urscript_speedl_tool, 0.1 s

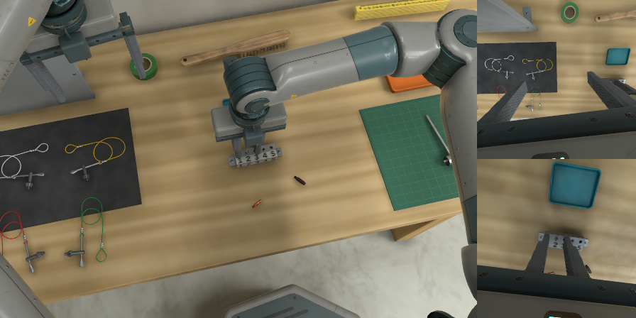R 21 849 348, 0 100 0, 98 0 21, 30. L -231 643 387, 0 100 0, 94 0 33, 128. Camera 890, 0 93 36, 100 0 0

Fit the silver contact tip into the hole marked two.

speedl(in_tool([0.003, 0.002, -0.176, 0.00, 0.00, 0.00]), a=5) # right
rq_move(196) # right
speedl(in_tool([0.000, 0.000, 0.000, 0.00, 0.00, 0.00]), a=5) # left
rq_move(0) # left
